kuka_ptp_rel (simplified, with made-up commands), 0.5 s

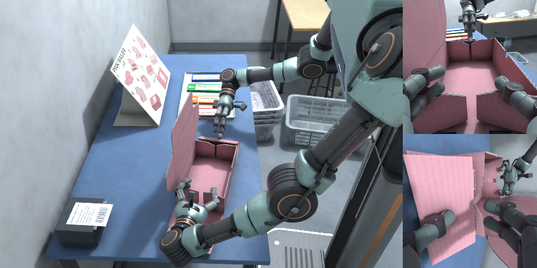R joints 4 17 67 85 -86 -107, 424 -158 76, 6 92 -39, 3 39 92, 34, tips 0 -27 145, 12 25 146, -12 25 146. L joints 22 11 35 86 -97 -40, 447 122 86, -7 -98 -17, -99 9 -10, 61, tips 0 40 145, 12 -38 147, -12 -39 146. Torso joints 828. Base. Camera 312 783 877, 14 -75 -65, -99 -17 -2

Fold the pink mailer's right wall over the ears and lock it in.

R: PTP_REL {A1 -0.17, A2 1.23, A3 0.40, A4 0.64, A5 -0.29, A6 0.22}
R: GRIP(37.3)
L: PTP_REL {A1 -0.17, A2 0.23, A3 0.37, A4 0.16, A5 -0.18, A6 0.19}
L: GRIP(63.6)
L: SET_middle({middle_x 0.0, middle_y 1.2, middle_z 0.5})
